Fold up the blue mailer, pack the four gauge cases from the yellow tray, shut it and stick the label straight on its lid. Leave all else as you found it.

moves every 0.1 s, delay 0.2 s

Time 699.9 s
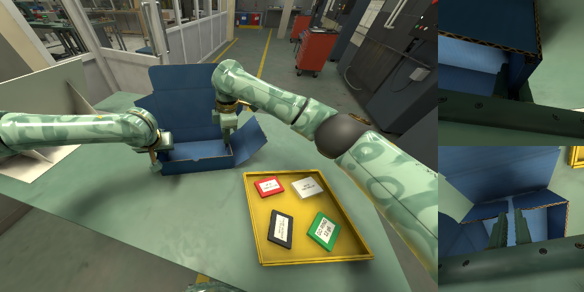C546 R503595348500600498514498401013e559553306 L445607343494589545401500488010e385541289 E500546

L499509501
hold
hold
hold
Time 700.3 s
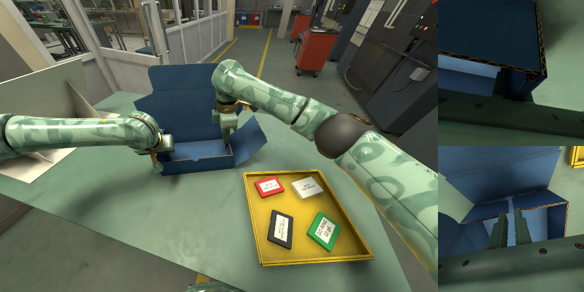C546 R503595348500600498514498401013e559553306 L445609343494589545401500488010e385542289 E500546

R502494496497507502500 L500508501500500503500
R504482493494515504500 L500510501499501505500
R506474492494517505500 L499512501500500504500
R508472493494517505500 L499514501
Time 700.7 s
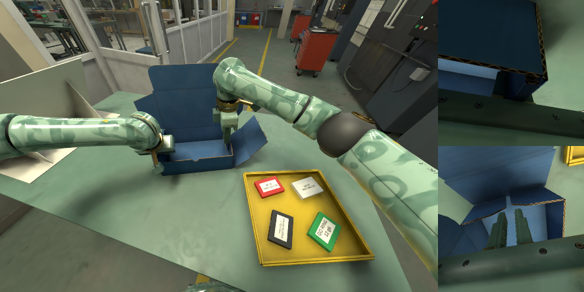C546 R504592346497600494503494400015e561551306 L445609343493589544401497489010e386542290 E500546

R511474494493517505500 L499515501
R514476495493517505500 L499516501
R519480497493517504500 L499517501
R524485500493516504500 L499517501501499503500
